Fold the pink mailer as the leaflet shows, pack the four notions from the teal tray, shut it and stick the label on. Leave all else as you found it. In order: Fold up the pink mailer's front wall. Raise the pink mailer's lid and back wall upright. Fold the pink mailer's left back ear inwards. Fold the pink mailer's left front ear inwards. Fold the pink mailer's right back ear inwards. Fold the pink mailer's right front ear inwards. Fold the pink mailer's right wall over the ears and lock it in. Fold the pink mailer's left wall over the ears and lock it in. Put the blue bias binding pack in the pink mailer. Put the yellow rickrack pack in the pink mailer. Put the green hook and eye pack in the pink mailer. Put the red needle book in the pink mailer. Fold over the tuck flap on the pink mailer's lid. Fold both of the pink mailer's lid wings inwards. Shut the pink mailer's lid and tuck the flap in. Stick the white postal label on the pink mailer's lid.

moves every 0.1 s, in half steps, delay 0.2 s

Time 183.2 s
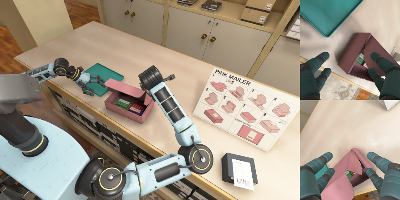C548 R514636394515584552524548416066t518459631i519541631m481541631r481459631e541630314 L433669424554583514578444529079t518548631i519452631m481452631r481548631e336645391

R427492537471558527500e431408572 L532520511441450514500
R408504547475552525500e417422575 L536520511441450514500
R382514560477546523500e395434582 L540522513441450514500
R359522569479544523500e371458593 L542522513444450512500
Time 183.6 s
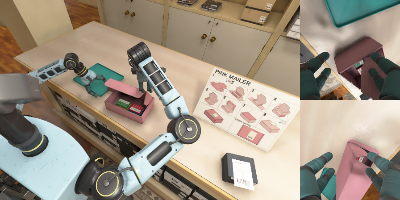C548 R502634400514595527483530406066t518459631i519541631m481541631r481459631e530614328 L438673426545589496566469568079t518548631i519452631m481452631r481548631e348648398

R382522556485534517500e389480572 L534518509458462510500
R429516529 L518510503478478505500
hold
L504500494500498500500
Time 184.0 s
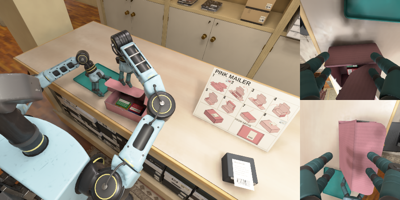C548 R481637411507599512457514411066t518459631i519541631m481541631r481459631e511608341 L444676428542588479546499589079t518548631i519452631m481452631r481548631e359649401

hold
hold
hold
hold
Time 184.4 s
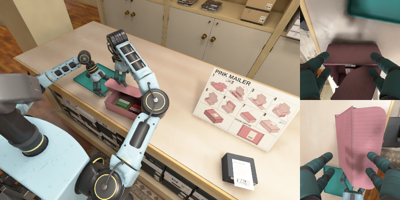C548 R479638411506599513456514411066t518459631i519541631m481541631r481459631e511608341 L445676428542588479544500590079t518548631i519452631m481452631r481548631e359649401

L508514492
R502504494 L516526489
R500520492 L516532489
R496538488 L510528492
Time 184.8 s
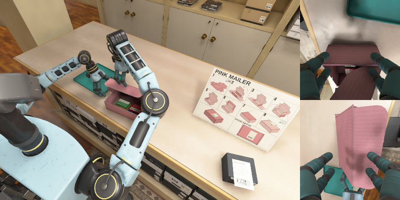C548 R479638411506599513456514411066t518459631i519541631m481541631r481459631e511609341 L445677428542588479544500590079t518548631i519452631m481452631r481548631e359650401

R493550480 L502518496
R489552472
R489550470
R487550470
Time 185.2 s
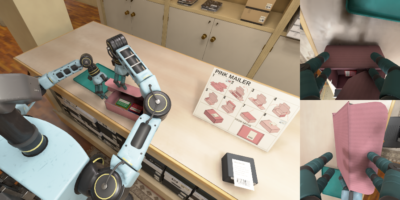C548 R478644409507599513456515411066t518459631i519541631m481540631r481459631e515612340 L447680427543588479544500590079t518548631i519452631m481453631r481549631e359651400

R489552472500500500500
R491556476502500498500
R495558482506500496500 Lm500499501
R498558490510500494500
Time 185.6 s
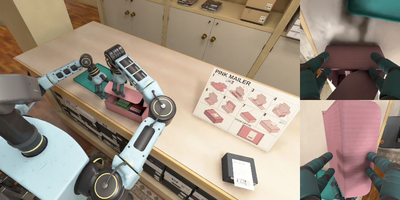C548 R475652404507599513456515411066t518459631i519541631m481541631r481459631e519616338 L447680427543588479544500590079t518548631i519452631m481452631r481549631e359651400

R504556502518500493500 Lr500499501
R509554514522500489500
R509552516522500489500i500499500
R508552512516500493500
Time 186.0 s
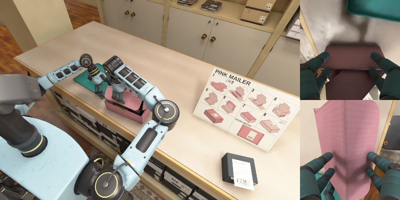C548 R475662403510597521457523413067t518459631i519542631m481542631r481459631e522620337 L447680427543588479544500590079t518548631i519452631m481452631r481549631e360651400

R504554500m500498500 Lr500498501
R498552492500500500500i500497501m500497500
R497534486488500506500 Lm500498500r500498500
R495512486476500513500m500497500
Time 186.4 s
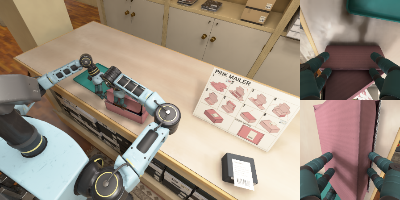C548 R476671404515595529458533415068t518459631i519543631m481543631r481459631e524624336 L447680427543588479544500590079t518548631i519452631m481453631r481549631e360651400

R496504490467500517500t500502500i500497500r500503500 Lr500498500
R498510494463500519500t500508500i500491500m500491500r500511500
R500520496461500521500i500492499
R502522498459500521500t500508500i500492500m500492500r500512500
